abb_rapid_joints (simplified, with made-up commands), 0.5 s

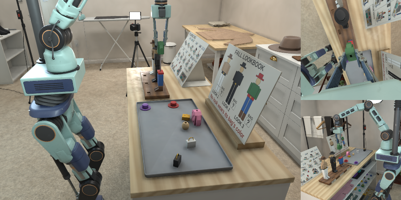R joints 10 32 46 89 -24 70 -50, 509 194 310, -1 0 -100, 100 -1 -1, 31. Torso joints 418. Base. Camera 319 -1039 586, 9 89 -45, 99 -11 -2
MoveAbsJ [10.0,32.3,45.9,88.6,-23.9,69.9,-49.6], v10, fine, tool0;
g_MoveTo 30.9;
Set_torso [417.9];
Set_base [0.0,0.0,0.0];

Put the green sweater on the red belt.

MoveAbsJ [9.2,35.8,44.1,92.9,-26.9,63.0,-47.4], v150, fine, tool0;
g_MoveTo 22.7;
